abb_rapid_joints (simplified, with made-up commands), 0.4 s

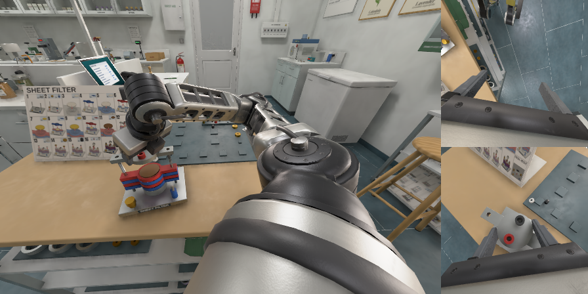R joints 71 65 -54 137 -119 100 66, 416 -257 967, 58 -11 -81, -10 -99 7, 71. L joints 136 40 -99 82 123 -115 47, 407 223 1171, 0 0 -100, 0 100 0, 110. Torso joints 324. Base. Head -62 36. Camera 81 -77 1213, 38 -71 -59, -88 -47 0
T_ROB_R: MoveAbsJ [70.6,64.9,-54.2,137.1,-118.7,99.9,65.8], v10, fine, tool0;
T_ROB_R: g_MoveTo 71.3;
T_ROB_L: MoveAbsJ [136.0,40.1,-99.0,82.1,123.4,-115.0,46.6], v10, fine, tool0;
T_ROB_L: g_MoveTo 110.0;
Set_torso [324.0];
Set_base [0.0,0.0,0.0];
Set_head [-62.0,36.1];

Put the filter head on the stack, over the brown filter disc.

T_ROB_R: MoveAbsJ [67.5,65.6,-55.8,138.0,-122.6,97.4,66.8], v60, fine, tool0;
T_ROB_R: g_MoveTo 61.5;
T_ROB_L: MoveAbsJ [136.0,40.2,-99.0,82.2,123.4,-115.0,46.6], v10, fine, tool0;
